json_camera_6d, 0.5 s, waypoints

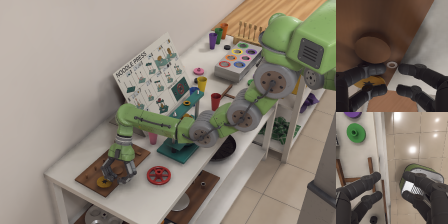R 450 -166 1944, -1 79 62, 84 34 -43, 34, tips 18 -25 147, 18 25 147, -18 25 147, -18 -25 147. L -188 257 1613, -17 97 20, 94 22 -26, 16, tips 18 16 131, 18 -16 130, -18 -15 131, -18 15 131. Base. Camera 1216, 1 -79 -62
{"right": {"position": [0.450, -0.166, 1.944], "rotation": [0.549, -0.513, 0.660, 0.836, 0.342, -0.430], "gripper": 0.034, "thumb": [0.018, -0.025, 0.147], "index": [0.018, 0.025, 0.147], "middle": [-0.018, 0.025, 0.147], "ring": [-0.018, -0.025, 0.147]}, "left": {"position": [-0.188, 0.257, 1.613], "rotation": [0.292, -0.142, 0.946, 0.941, 0.218, -0.258], "gripper": 0.016, "thumb": [0.018, 0.016, 0.131], "index": [0.018, -0.016, 0.130], "middle": [-0.018, -0.015, 0.131], "ring": [-0.018, 0.015, 0.131]}, "base": [0.000, 0.000, 0.000]}

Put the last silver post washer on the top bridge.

{"right": {"position": [0.450, -0.166, 1.945], "rotation": [0.556, -0.510, 0.656, 0.831, 0.346, -0.435], "gripper": 0.035, "thumb": [0.018, -0.025, 0.147], "index": [0.018, 0.025, 0.146], "middle": [-0.018, 0.025, 0.146], "ring": [-0.018, -0.025, 0.146]}, "left": {"position": [-0.188, 0.258, 1.614], "rotation": [0.299, -0.140, 0.944, 0.938, 0.223, -0.264], "gripper": 0.011, "thumb": [0.018, 0.018, 0.130], "index": [0.018, -0.009, 0.130], "middle": [-0.018, -0.005, 0.131], "ring": [-0.018, 0.005, 0.131]}, "base": [0.000, 0.000, 0.000]}
